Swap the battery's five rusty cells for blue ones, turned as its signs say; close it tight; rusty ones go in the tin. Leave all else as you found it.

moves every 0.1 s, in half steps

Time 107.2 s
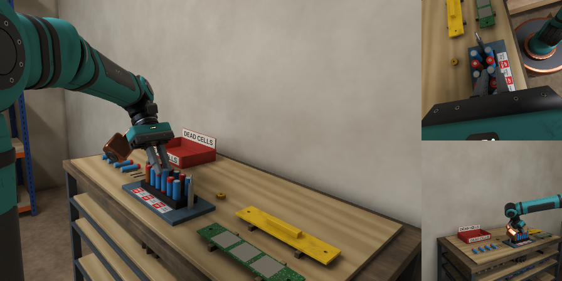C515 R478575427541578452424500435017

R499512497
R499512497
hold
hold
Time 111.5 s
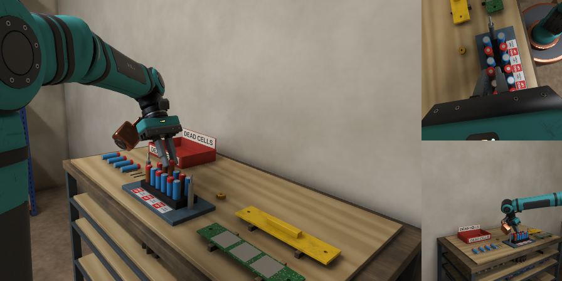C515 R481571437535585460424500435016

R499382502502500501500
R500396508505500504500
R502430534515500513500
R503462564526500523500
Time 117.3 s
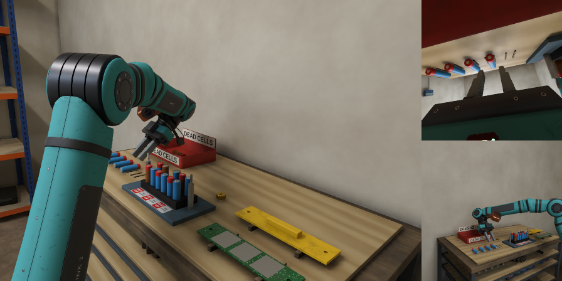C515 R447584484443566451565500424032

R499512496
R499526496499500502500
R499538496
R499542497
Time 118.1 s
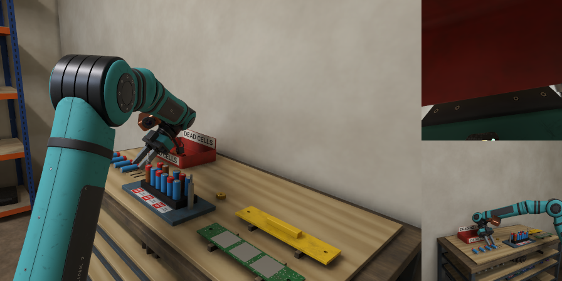C515 R447592483443566451565500424032

R499498497500500500475
hold
hold
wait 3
R501476498501500498500
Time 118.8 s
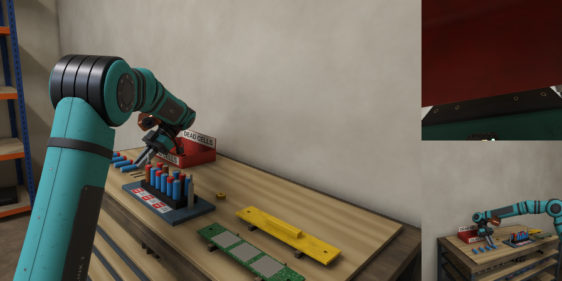C515 R447592483443566451565500424017

R502450494503504497500
R511410485511518485500
R521378471521536473500
R534356456529556454500
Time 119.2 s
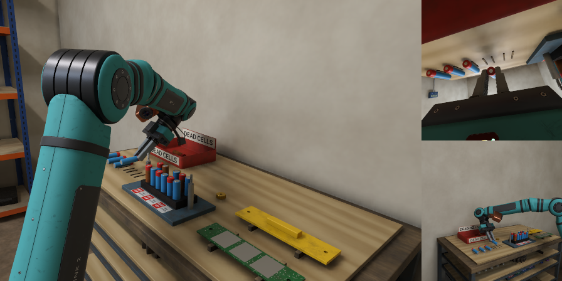C515 R448582482444571457560499420017

R545348443533570441500
R554366435531578428500
R562394429526582422500
R567432426517584417500
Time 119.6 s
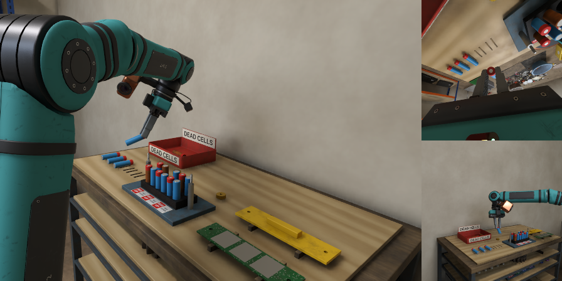C515 R456561473462592488526498403017

R570464421509586415500
R570486417499586414500
R569494410489586415500
R569498406478584416500
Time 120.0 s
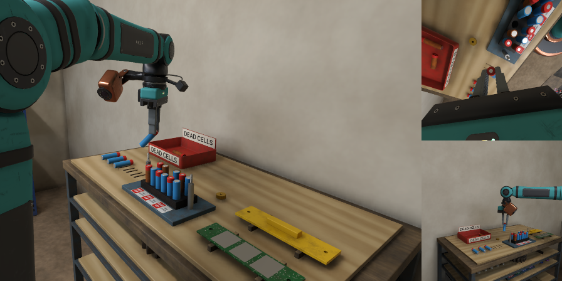C515 R466557461502600498480499402017

R567500404468584419500
R562504400460584425500
R557504403456580432500
R545502415456570445500
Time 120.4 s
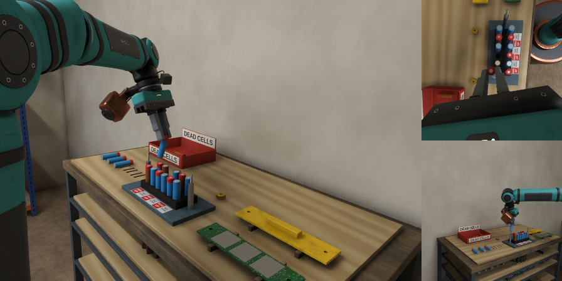C515 R476558446535590472439499421017

R533500433463554457500
R519500458473534473500
hold
hold
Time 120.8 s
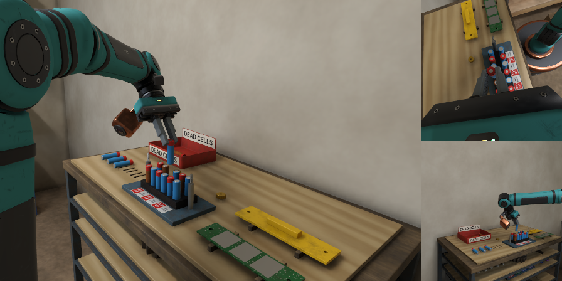C515 R480558438541576450422500437017

hold
R499498496
R499498497500502500500
hold
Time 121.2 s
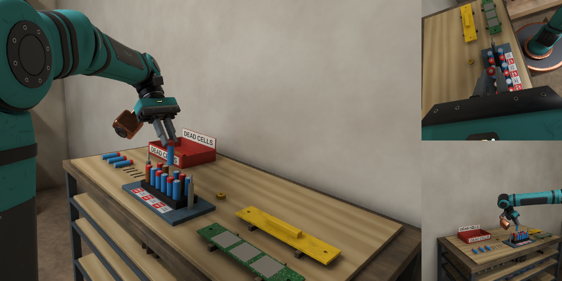C515 R480558437541575449422500438017

R501498498
R501502498
R501522496
R501546496501500498500
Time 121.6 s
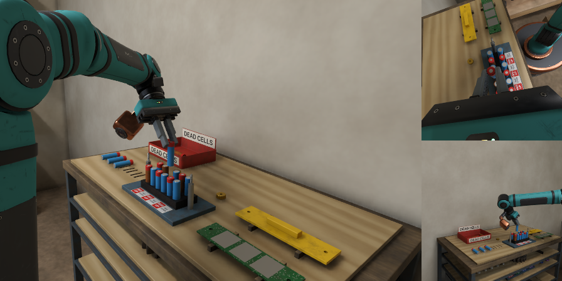C515 R480560437541575448421500438017

R501566496
R499572497
R499556497
hold
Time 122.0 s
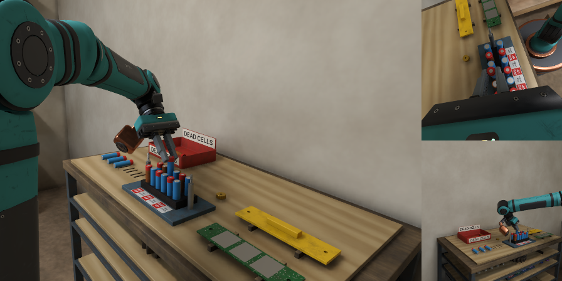C515 R480570437542575448421501438017

hold
hold
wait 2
R501500498
R501504498
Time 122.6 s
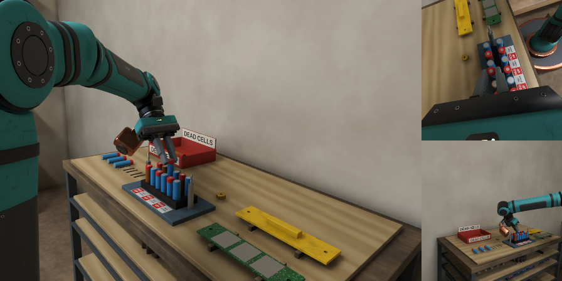C515 R480571437541575449421501438017

R501510498
R501512498
R501514498
R501512498
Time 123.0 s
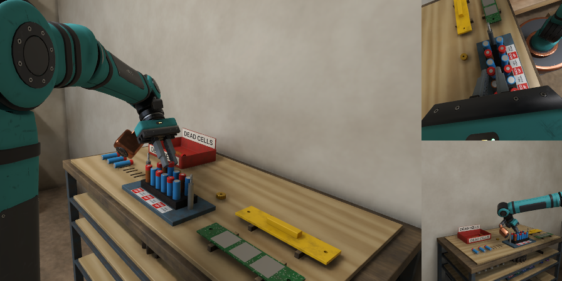C515 R480573437541575449421501438017

R501512498
R499512497
R499512497
R499512497
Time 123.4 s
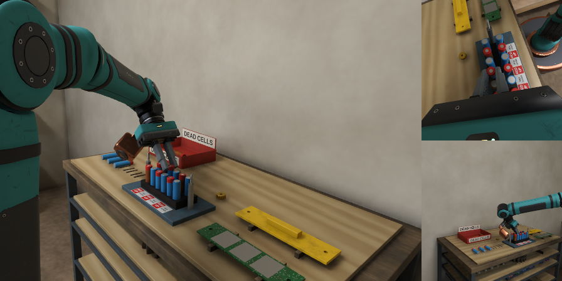C515 R480575437541575449421501438017

R501510498
hold
hold
hold
hold
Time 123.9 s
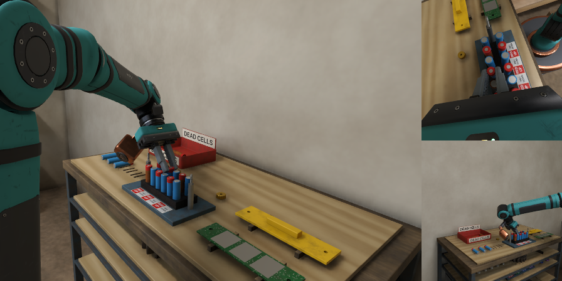C515 R480577437541575449421501438017

hold
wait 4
R501498498502500501510
R501498498502500501508
hold
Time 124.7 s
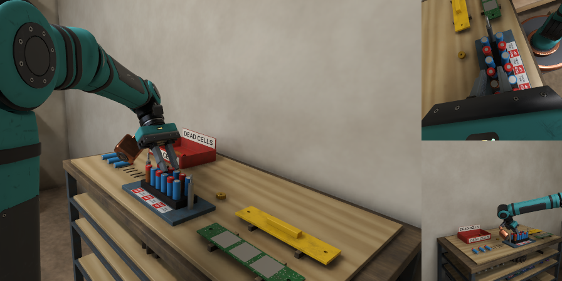C515 R481577437541576449421501438025

hold
hold
hold
hold
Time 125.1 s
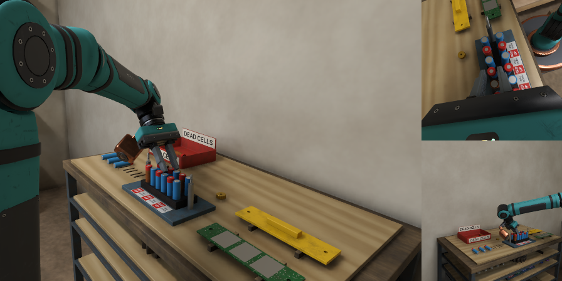C515 R481577437541576449421501438025

hold
hold
hold
hold
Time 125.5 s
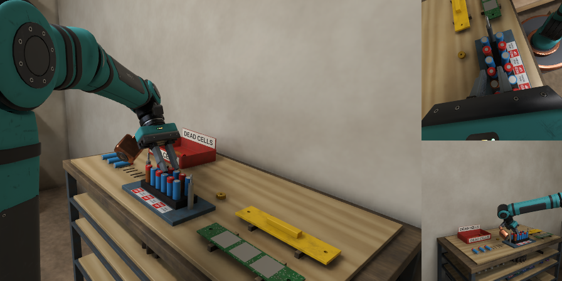C515 R481577437541576449421501438025

hold
R499482497
R499464497
R499444497
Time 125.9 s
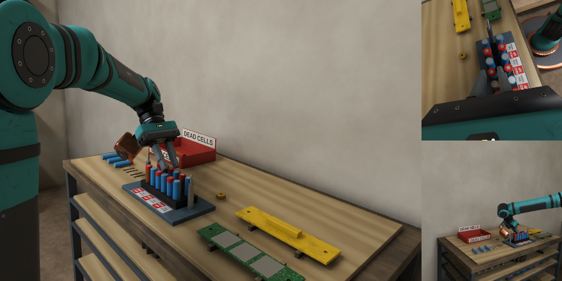C515 R480574437541576449421501438025

R497438501501498503500
R488452511508496509500
R481474521514494515500
R475498526518492516500
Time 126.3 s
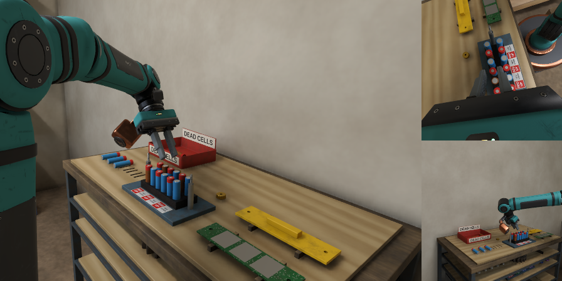C515 R479568439539580453423500437025

R478514525518492516500
R485516516
R491512508
hold
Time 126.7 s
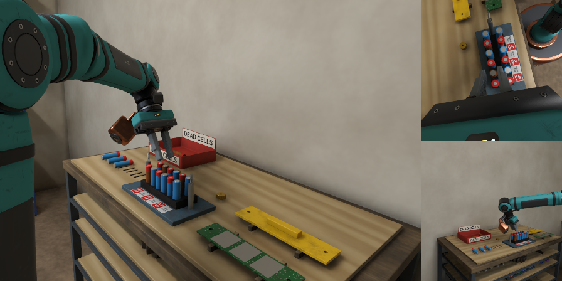C515 R476570442535584459425500434025

hold
R499498497502500501500
hold
hold
R501514498
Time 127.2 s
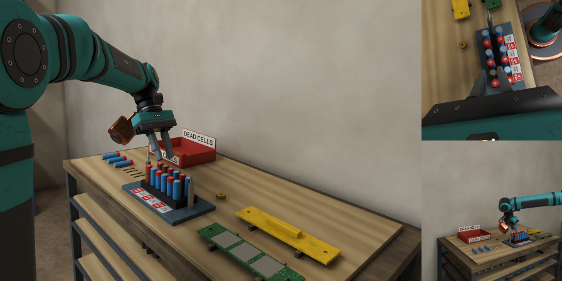C515 R476570442535585460425500434025

R500530500
R500544500
R498546499
R499534497
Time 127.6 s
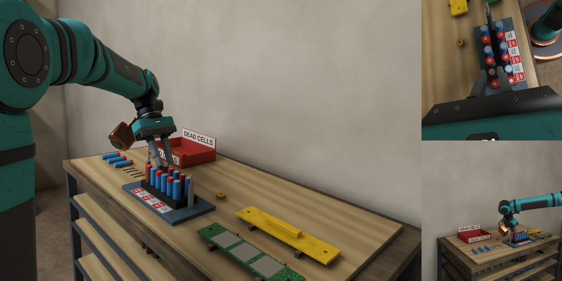C515 R476576442535585460425500434025

R499520497
hold
hold
hold
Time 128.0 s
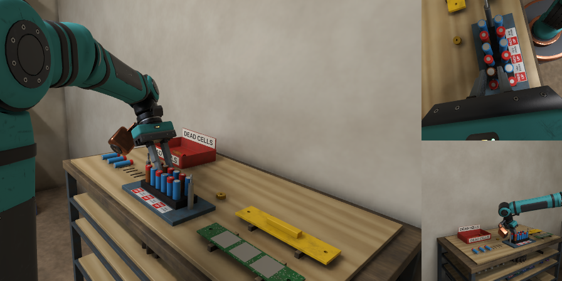C515 R476578442535585460425500434025

R501498498500500500483
hold
hold
hold
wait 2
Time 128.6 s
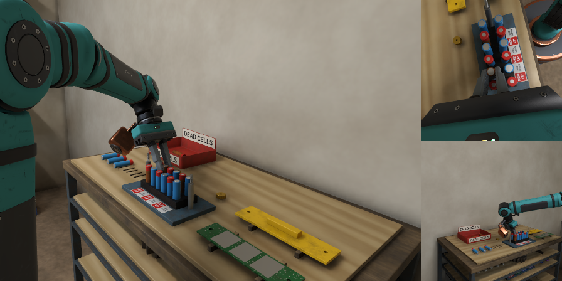C515 R476578442535585460425500434016

R499478497
R499454497
R501416498
R501386498
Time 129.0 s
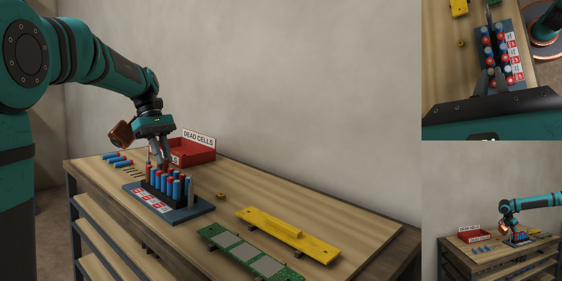C515 R476571442535585460425500434016

R501378498
R497388501501504503500
R494422521508514507500
R487456548521528515500
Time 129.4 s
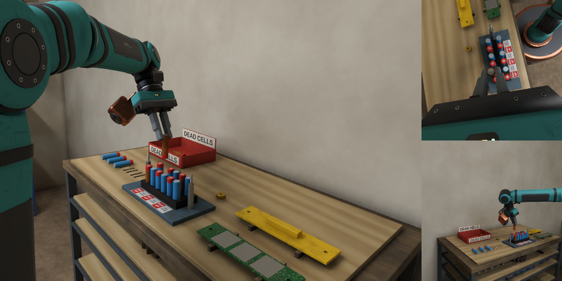C515 R476556444532586461422500437016

R479484588537546524500
R474496620552562529500
R470500646564574530500
R468500658571580526500
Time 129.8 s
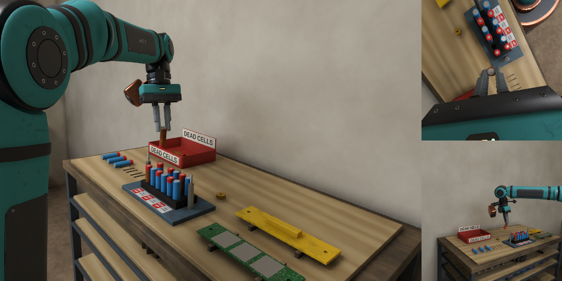C515 R472555461510597478407501464016

R470500666578582520500
R473496668580582512500
R479494669583584503500
R483492671581584494500
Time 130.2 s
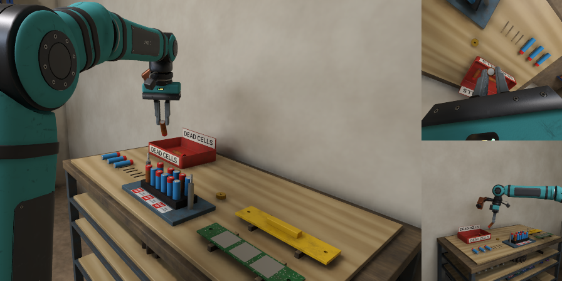C515 R468555487503599516400502508016

R487492670582584484500
R489496664579582476500
R493514653572576470500
R493534638565570466500
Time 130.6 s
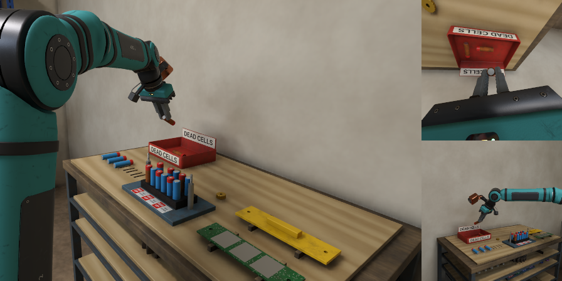C515 R467556511528584546414502550016

R491566625557562465500
R492596608549556465500
R491624583537542469500
R494642555524528478500
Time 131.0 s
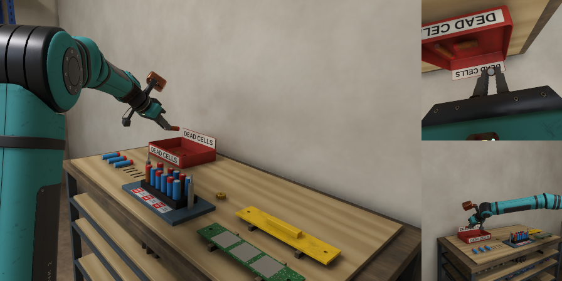C515 R467571527555565551432500573016

R496634526
R498610508
R500576500
R501544498
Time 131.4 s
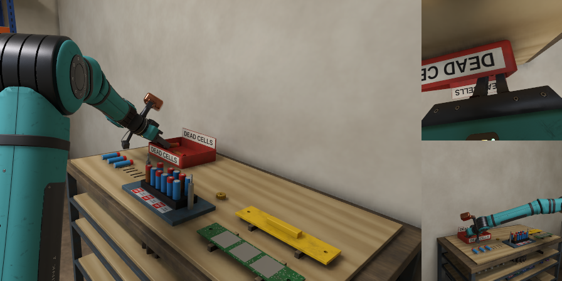C515 R466587530560561551435500576016

R501520498
hold
hold
hold
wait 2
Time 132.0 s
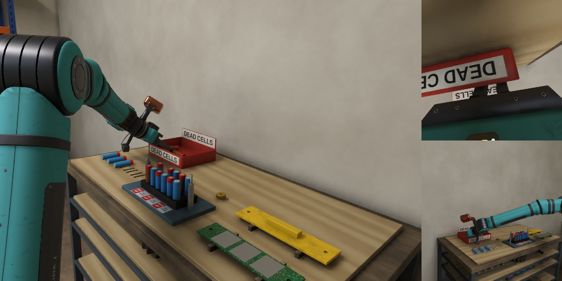C515 R466589530560561551435500576016

R501496498500500500512
hold
hold
R501498498
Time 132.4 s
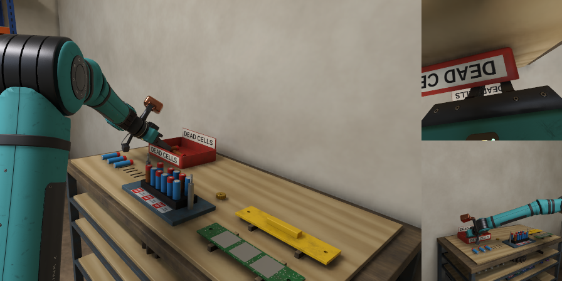C515 R466589530560561551435500576028

hold
hold
hold
hold
R501474498
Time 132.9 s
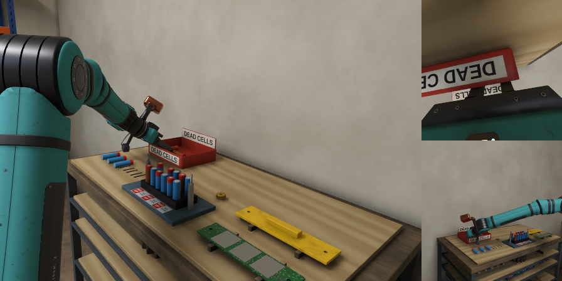C515 R466589530560562551435500576028

R501452498
R501432496
R495428494
R474444484
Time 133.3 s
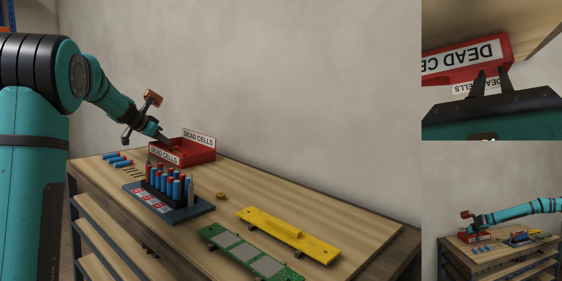C515 R466582530560562551435500576028

R442466470500500500504
R400484450
R366494433499500502500
R342496422
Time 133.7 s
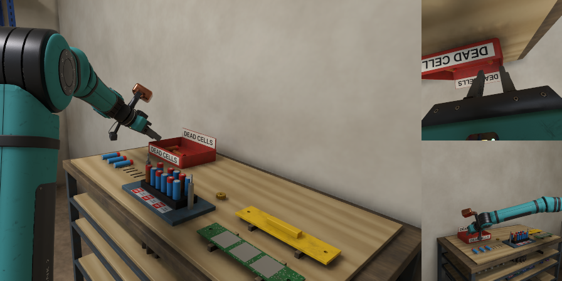C515 R454578524560562551435500576032

R332498415
R330510414
R337524418497500501500
R360534430
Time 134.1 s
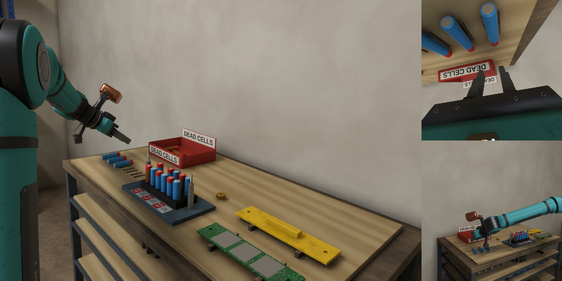C515 R432578513559562551435500576032

R393536446
R433526465
R466514481499500502500
hold
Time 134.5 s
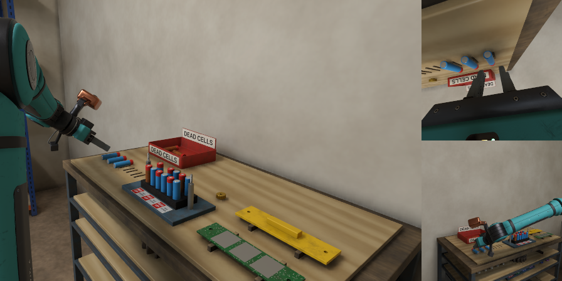C515 R415584505559562551435500576032

hold
hold
hold
R499512496
R500526494
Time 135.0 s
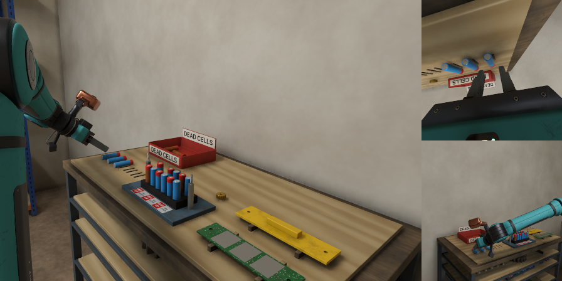C515 R414584505559563551435500576032

R500540494
R500542494
R501532496
R501518496
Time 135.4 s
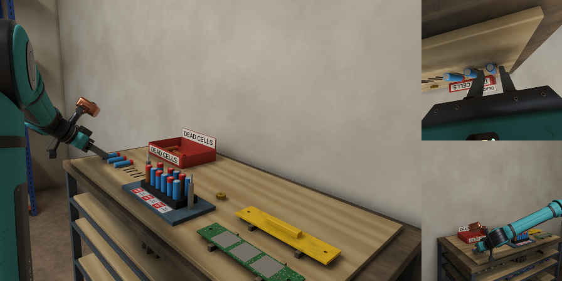C515 R414591504559563551435500576032

hold
hold
R501498498500500500475
hold
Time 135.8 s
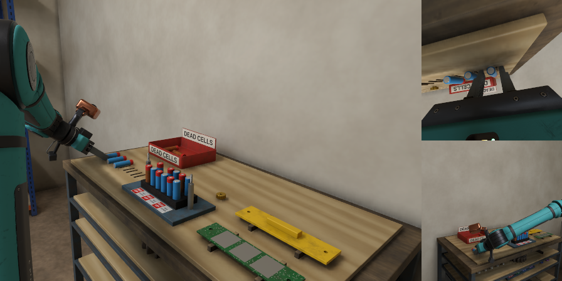C515 R414592504559563551435500576022

hold
hold
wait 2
R503476497499498502500
R506450494499496504500
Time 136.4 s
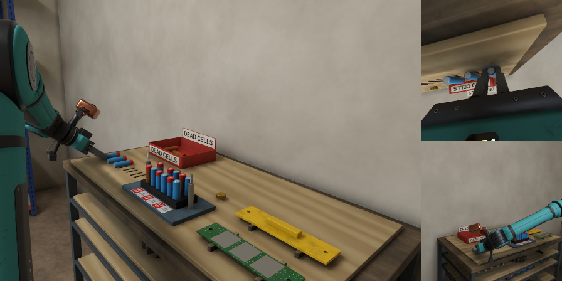C515 R414591504559563551435500576017

R521408479490484512500
R537378461479470521500
R554364441468456530500
R564362428458446535500
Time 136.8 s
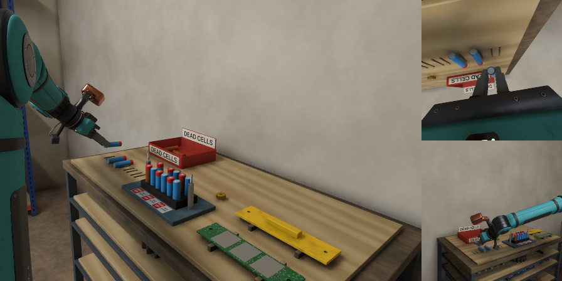C515 R418577500548572551426501568017

R568368421453440536500
R572372415448436534500
R576376408442432530500
R586394399435428526500
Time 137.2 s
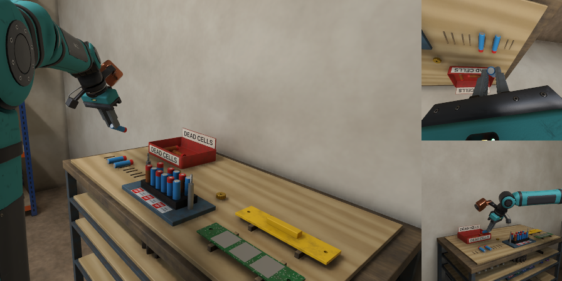C515 R429558488519590539409501541017

R595418387426422521500
R606448380418418515500
R614472376414416507500
R620492374411416496500
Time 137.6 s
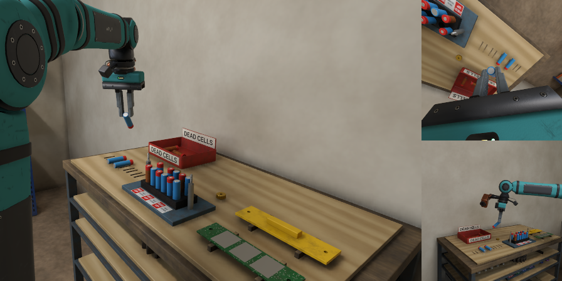C515 R445548471501600505400501500017

R625504373412416487500
R629514374415416476500
R629518381420420469500
R615518399431430466500
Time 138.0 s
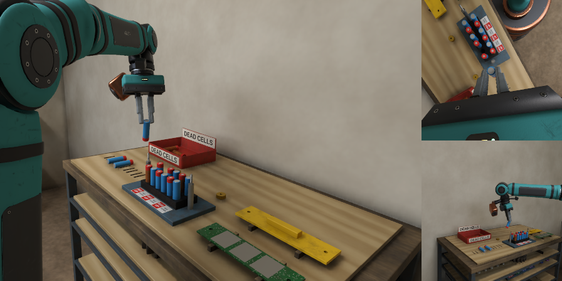C515 R464549452517593466410501456017

R593514422445444468500
R561508450463462476500
R534504471
hold
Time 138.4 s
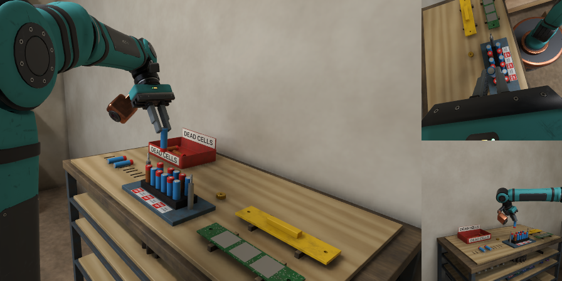C515 R475551443539579453424499436017

hold
hold
hold
R501518498
